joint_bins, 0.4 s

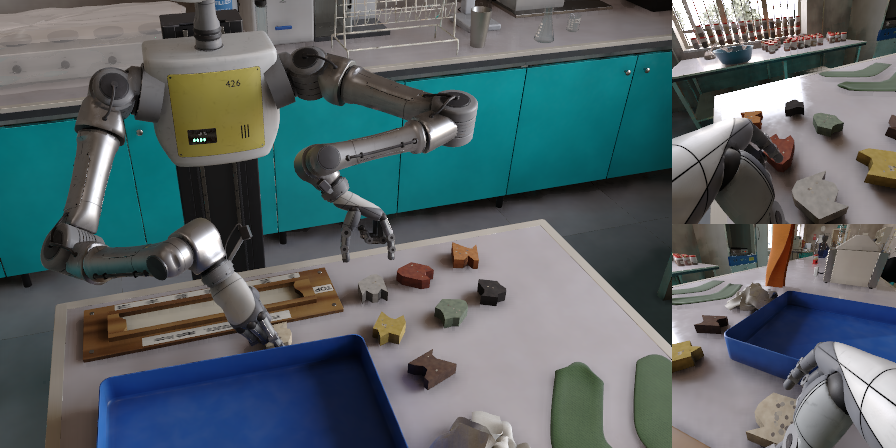R joints 46 27 -30 91 -135 70 -129, 665 17 888, -8 49 -87, 100 8 -5, 47, tips 12 8 134, 16 94 136, 7 47 80, -11 43 71. L joints 68 60 -68 128 -130 116 -11, 522 258 923, 46 -8 -88, -10 -99 4, 56, tips 11 -2 134, 16 -100 136, 7 -47 80, -11 -44 72. Torso joints 679. Base. Camera 1639 -133 1799, -80 23 -56, 27 96 0

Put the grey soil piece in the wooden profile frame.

125 125 130 126 125 126 125 94 129 132 128 128 124 128 128 128 128 128 128 128 128 128 128 128 128 128 128 137 128 128 128 128 128 128 128 128 128 128 128 128 128 128 128 128
